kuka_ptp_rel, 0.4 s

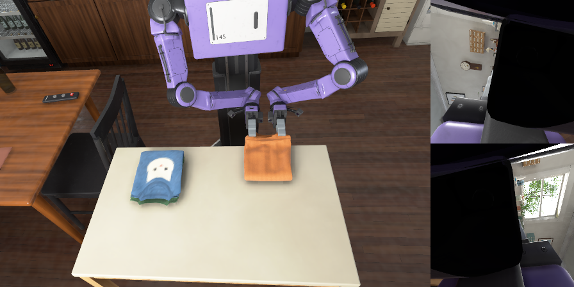R joints 37 0 55 88 -148 -159 99, 311 33 34, 99 -8 -12, 12 -1 99, 34. L joints 54 26 33 110 -160 -155 110, 321 146 39, 99 -8 -7, -7 0 -100, 22. Torso joints 796. Base. Camera 1061 -52 894, -65 -6 -76, 2 100 -9

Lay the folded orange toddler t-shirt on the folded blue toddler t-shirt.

R: PTP_REL {A1 -0.21, A2 -0.96, A3 -1.08, A4 -2.27, A5 -0.08, A6 1.49, A7 0.50}
R: GRIP(0.0)
L: PTP_REL {A1 0.31, A2 -1.45, A3 -1.02, A4 -1.16, A5 0.84, A6 2.77, A7 -0.04}
L: GRIP(0.1)
